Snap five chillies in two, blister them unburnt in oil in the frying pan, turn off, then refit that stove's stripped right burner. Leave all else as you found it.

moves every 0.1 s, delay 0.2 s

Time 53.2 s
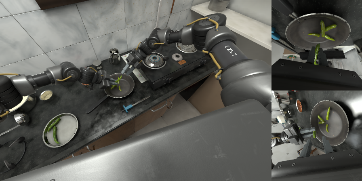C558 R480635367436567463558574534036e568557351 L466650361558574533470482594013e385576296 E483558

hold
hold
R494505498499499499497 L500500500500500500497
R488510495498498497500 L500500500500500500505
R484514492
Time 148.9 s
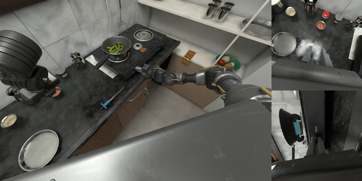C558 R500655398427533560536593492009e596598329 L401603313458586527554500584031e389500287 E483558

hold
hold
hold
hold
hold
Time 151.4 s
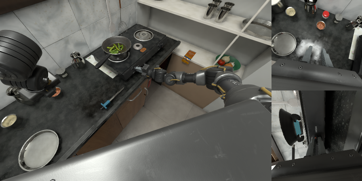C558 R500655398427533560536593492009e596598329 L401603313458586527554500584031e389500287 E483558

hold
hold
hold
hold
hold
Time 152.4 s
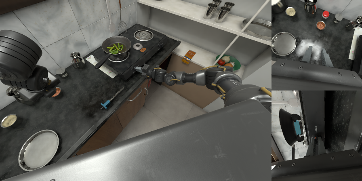C558 R500655398427533560536593492009e596598329 L401603313458586527554500584031e389500287 E483558

hold
hold
hold
hold
hold
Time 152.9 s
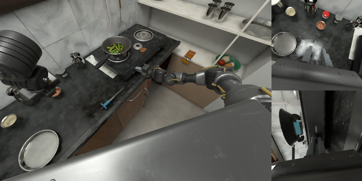C558 R500655398427533560536593492009e596598329 L401603313458586527554500584031e389500287 E483558

hold
hold
hold
hold
hold
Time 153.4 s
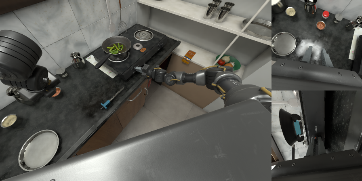C558 R500655398427533560536593492009e596598329 L401603313458586527554500584031e389500287 E483558

hold
hold
hold
hold
hold
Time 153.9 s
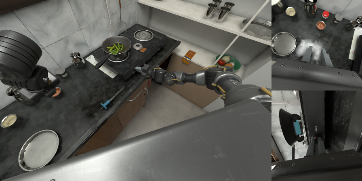C558 R500655398427533560536593492009e596598329 L401603313458586527554500584031e389500287 E483558

hold
hold
hold
hold
hold
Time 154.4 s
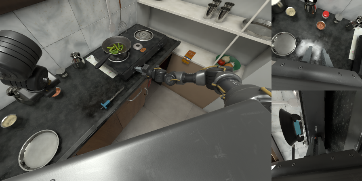C558 R500655398427533560536593492009e596598329 L401603313458586527554500584031e389500287 E483558

hold
hold
hold
hold
hold
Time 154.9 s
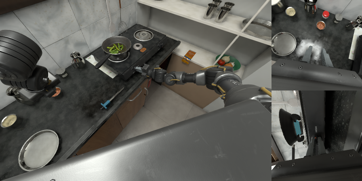C558 R500655398427533560536593492009e596598329 L401603313458586527554500584031e389500287 E483558

hold
hold
hold
hold
hold
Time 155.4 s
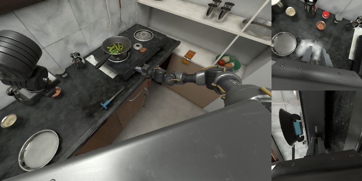C558 R500655398427533560536593492009e596598329 L401603313458586527554500584031e389500287 E483558

hold
hold
hold
hold
hold
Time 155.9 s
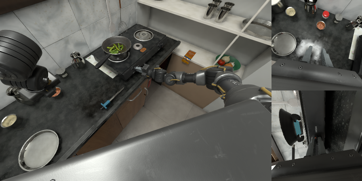C558 R500655398427533560536593492009e596598329 L401603313458586527554500584031e389500287 E483558

hold
hold
hold
hold
hold
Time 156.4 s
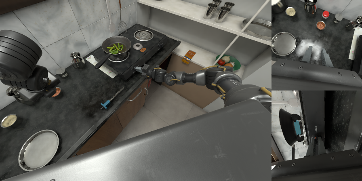C558 R500655398427533560536593492009e596598329 L401603313458586527554500584031e389500287 E483558

hold
hold
hold
hold
hold
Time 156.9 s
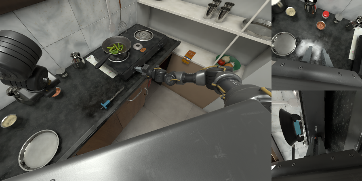C558 R500655398427533560536593492009e596598329 L401603313458586527554500584031e389500287 E483558

hold
hold
hold
hold
hold
